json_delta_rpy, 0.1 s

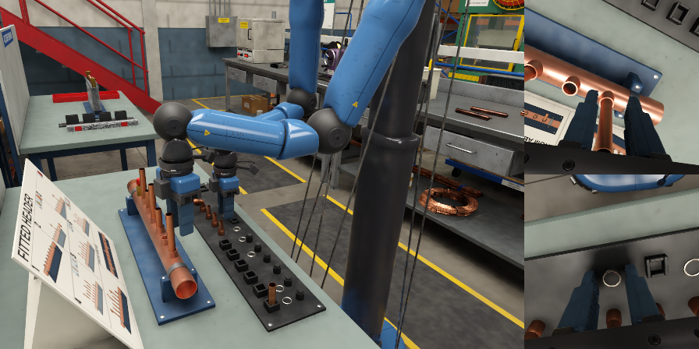R 356 -116 10, 0 0 -100, -10 100 0, 32. L 535 152 145, 0 0 -100, -35 94 0, 32. Base. Camera 647 860 555, -36 -85 -38, -93 38 2

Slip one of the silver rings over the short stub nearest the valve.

{"left": {"position": {"x": -16.7, "y": 10.4, "z": -4.2}, "rotation": {"roll": 0.0, "pitch": 0.0, "yaw": -1.0}}}
